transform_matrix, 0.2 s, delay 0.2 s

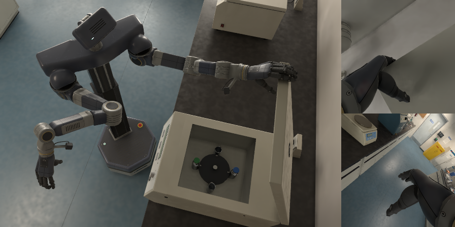R 450 -425 1379, 0 0 -100, 77 -64 0, 96, tips 15 -12 123, 21 106 124, 4 106 125, -13 107 122, -28 104 102. L 726 498 1757, 79 55 -28, -23 -16 -96, 96, tips 15 12 123, 21 -106 124, 4 -107 125, -13 -107 122, -28 -105 102. Camera 993 -171 2638, -38 25 -89, 52 86 2
right matrix: 0.642 0.766 0.000 0.450 0.766 -0.642 0.000 -0.425 0.000 0.000 -1.000 1.379; gripper: 0.096; thumb: 0.015 -0.012 0.123; index: 0.021 0.106 0.124; middle: 0.004 0.106 0.125; ring: -0.013 0.107 0.122; little: -0.028 0.104 0.102
left matrix: 0.576 -0.226 0.786 0.726 -0.818 -0.157 0.554 0.498 -0.002 -0.961 -0.275 1.757; gripper: 0.096; thumb: 0.015 0.012 0.123; index: 0.021 -0.106 0.124; middle: 0.004 -0.107 0.125; ring: -0.013 -0.107 0.122; little: -0.028 -0.105 0.102

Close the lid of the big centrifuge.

right matrix: 0.642 0.766 0.001 0.450 0.766 -0.642 0.000 -0.425 0.001 0.000 -1.000 1.379
left matrix: 0.576 -0.223 0.787 0.727 -0.818 -0.159 0.553 0.499 0.002 -0.962 -0.274 1.755; ring: -0.013 -0.106 0.122; little: -0.028 -0.107 0.101
